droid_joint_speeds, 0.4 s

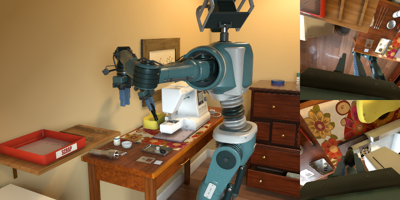R joints 82 24 -96 65 -90 97 -132, 514 -190 946, -27 -18 -95, -7 -98 21, 25. L joints 91 77 -79 123 97 -99 46, 358 328 1095, 1 0 -100, 1 -100 1, 24. Torso joints 469. Base. Camera -365 1397 1382, 48 -85 -21, -87 -49 -2

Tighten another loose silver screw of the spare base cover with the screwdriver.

[0.04, 0.01, -0.06, 0.02, 0.05, -0.03, 2.08, 1.00, 0.00, 0.00, 0.00, 0.00, 0.00, 0.00, 0.00, 0.77, 0.001, 0.000, 0.000, 0.000]
